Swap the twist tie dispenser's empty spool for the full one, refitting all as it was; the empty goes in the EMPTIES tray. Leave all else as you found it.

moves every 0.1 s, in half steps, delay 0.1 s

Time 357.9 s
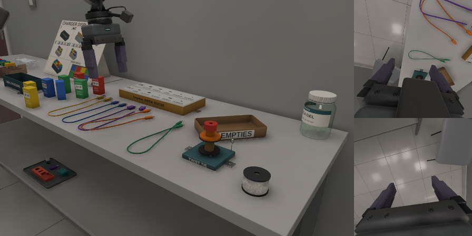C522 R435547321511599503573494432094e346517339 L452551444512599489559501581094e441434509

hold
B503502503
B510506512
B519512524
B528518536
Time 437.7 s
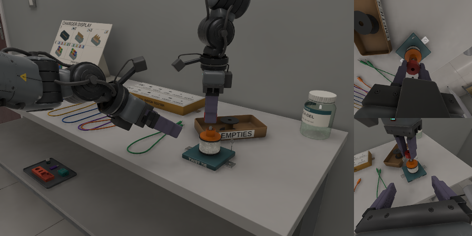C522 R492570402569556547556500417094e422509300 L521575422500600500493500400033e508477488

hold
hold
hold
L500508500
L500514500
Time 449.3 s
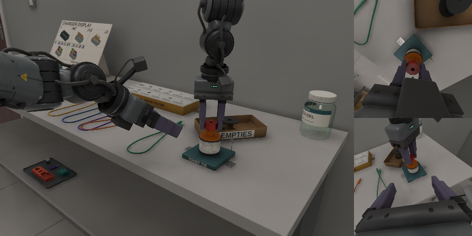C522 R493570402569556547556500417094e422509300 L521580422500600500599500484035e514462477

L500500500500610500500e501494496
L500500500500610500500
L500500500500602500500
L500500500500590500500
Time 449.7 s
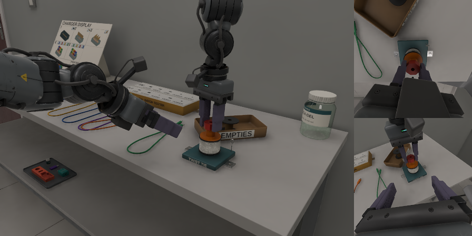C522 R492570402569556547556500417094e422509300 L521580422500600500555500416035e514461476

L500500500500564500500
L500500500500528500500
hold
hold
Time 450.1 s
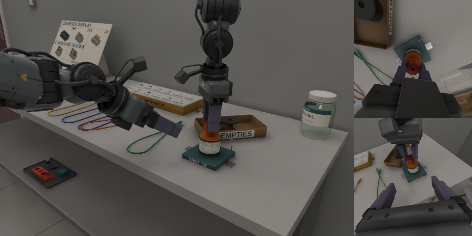C522 R492570402569556547556500417094e422509300 L521580422500600500520500402035e515456472

L500500500500500500510
hold
hold
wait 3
L500500500500494500500
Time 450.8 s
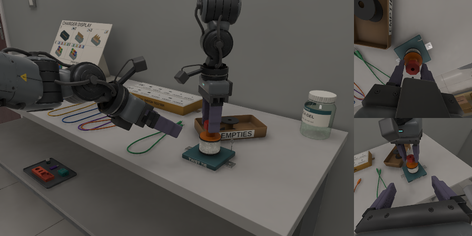C522 R492570402569556547556500417094e422509300 L521580422500600500520500402045e515456472

L500500500500466500500
L500500500500434500500
L500500500500410500500
L500500500500398498500
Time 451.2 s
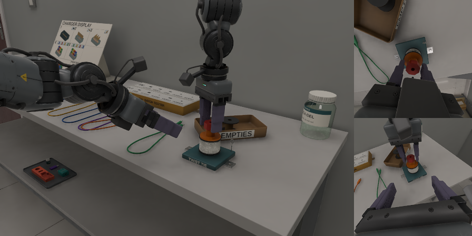C522 R492570402569556547556500417094e422509300 L521580422500600500553500415045e514459474

L500500500500392498500
L500500500500390500500
L500500500500392500500
L500500500500392500500
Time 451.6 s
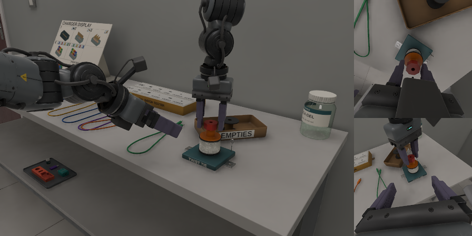C522 R492570402569556547556500417094e422509300 L521580422500600500598500481045e513466480

L500500500500390500500
L500502500500390500500
L500502500500390500500
L500500500500392498500
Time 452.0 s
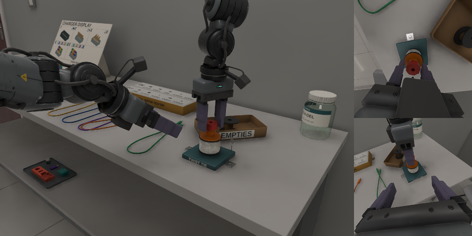C522 R492570402569556547556500417094e422509300 L521580422500600500580500560045e510474484

L500500500500392498500
L500500500500392500500
L500500500500390500500
L500500500500390500500
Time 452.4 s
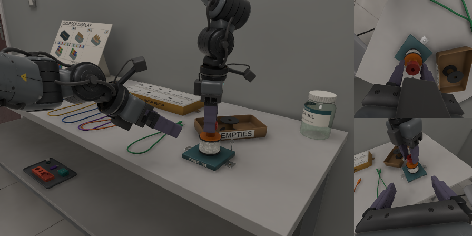C522 R492570402569556547556500417094e422509300 L521580422500600500511500599045e506481487

L500500500500390500500
L500500500500392500500e492512501
L500500500500392500500e498504500
L502500498500390500500e500502498
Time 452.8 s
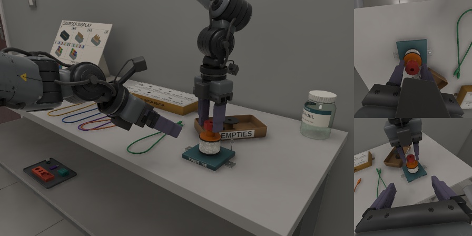C522 R492570402569556547556500417094e422509300 L521580422500600500434500575045e504486488

L500500498500390500500e498504500
L500500498500392500500e500498500
L500500500500390500500e500498500
L500500500500390500500e500498500
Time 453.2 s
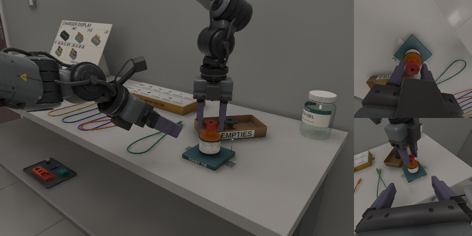C522 R492570402569556547556500417094e422509300 L521580422500600500400500501045e503487488

L498500500500390500500e502498500
L500500500500392500500e500502500
L502500500500392500500e498502500
L500500500500392500500e498502500
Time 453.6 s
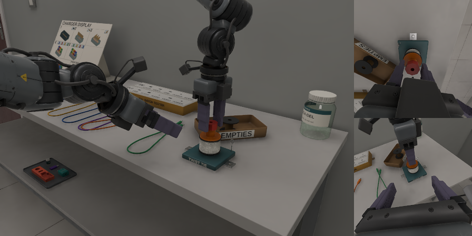C522 R492570402569556547556500417094e422509300 L521580422500600500432500427045e503487488

L500500500500402500500
L500500500500420500500
L500500502500452500500
L500500500
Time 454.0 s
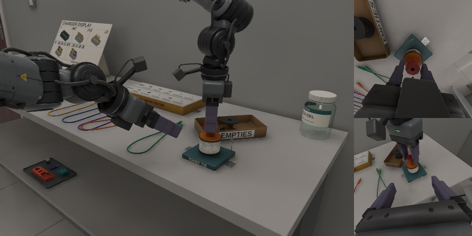C522 R492570402569556547556500417094e422509300 L521580422500600500491500400045e502489488

hold
L500500500500500500460
L500500500500500500460
L500500500500500500460
hold
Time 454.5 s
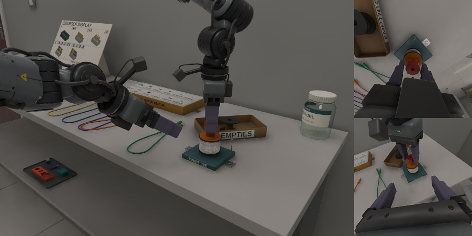C522 R492570402569556547556500417094e422509300 L521580422500600500495500400044e502489489

L500500500500500500462
hold
L500500500500506500500
L500500500500534500500
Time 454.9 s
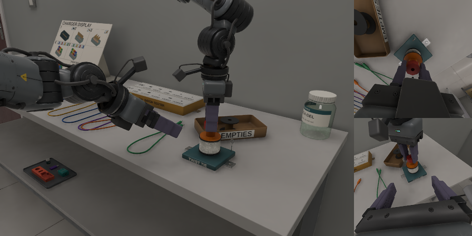C522 R492570402569556547556500417094e422509300 L521580422500600500494500400035e501490489

L500500500500566500500
L500500500500590500500e516474497
L500500500500602500500
L500500500500608500500
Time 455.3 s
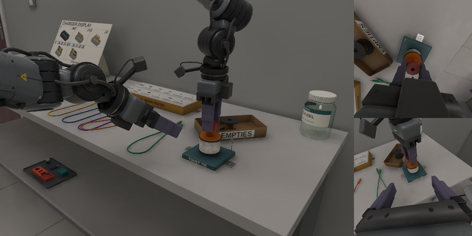C522 R492570402569556547556500417094e422509300 L521580422500600500444500417035e503486488

L500500500500610500500e517470493
L500500500500610500500
L500500500500610500500
L500500500500608500500
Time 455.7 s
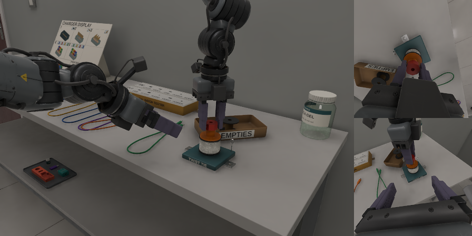C522 R492570402569556547556500417094e422509300 L521580422500600500403500476035e507480487

L498500500500608500500e516466485
L498500500500610500500
L498500498500610500500
L498500498500610500500
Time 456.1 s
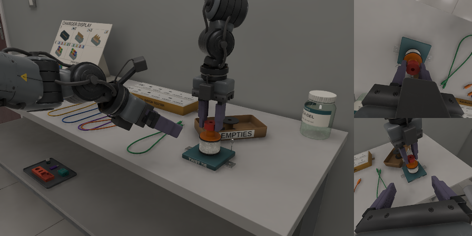C522 R493570402569556547556500417094e422509300 L521580422500600500423500564035e510473484

L498500500500610500500e513464478
L498500500500610500500
L498500500500608500500
L498500500500610500500e506480485
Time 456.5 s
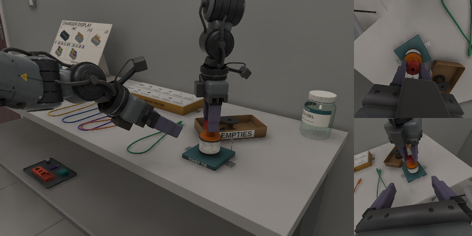C522 R493570402569556547556500417094e422509300 L521580422500600500495500600035e513466480

L498500500500610500500e503494491
L498500500500610500500e500502500
L498500500500608500500e500500500
L498500500500608500500e501496496
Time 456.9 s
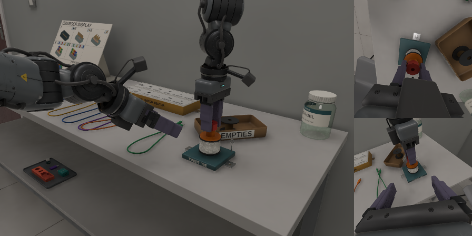C522 R493570402569556547556500417094e422509300 L521580422500600500571500571035e513463478

L498500500500610500500e501496496
L498500500500610500500e500498500
L498500500500610500500e500502498
L498500500500610500500e499504504
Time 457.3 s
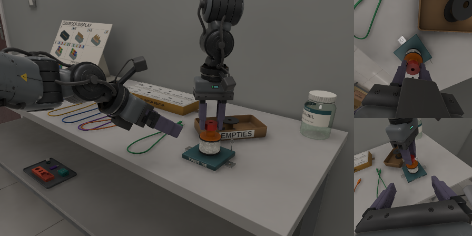C522 R493570402569556547556500417094e422509300 L521581422500600500600500495035e514462478

L498500500500608500500
L498500500500608500500e504482485
L498500500500608500500
L498500500500598500500
